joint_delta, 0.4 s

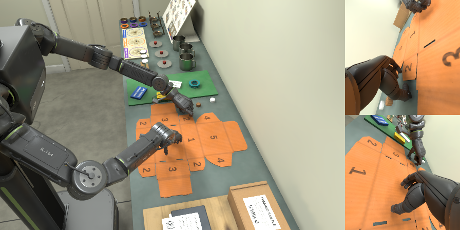R joints 51 27 -69 76 69 -48 -22, 557 -46 28, 0 0 -100, 47 88 0, 55, tips 13 6 105, 18 73 106, 3 73 105, -10 74 102, -24 76 91. L joints 48 27 -63 56 80 -22 -52, 668 155 4, 40 2 -92, -56 80 -23, 19, tips 14 -18 90, 14 -61 91, 5 -36 63, -8 -34 55, -18 -33 50. Torso joints 830. Base. Camera 493 -759 889, 8 72 -69, 99 -13 -2

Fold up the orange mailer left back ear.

R496501501491507504486501t500500500i500500500m500500500r500501500 L505465486489431511571501t500499500i500500499m500500500r500501500l501500500 B500500500
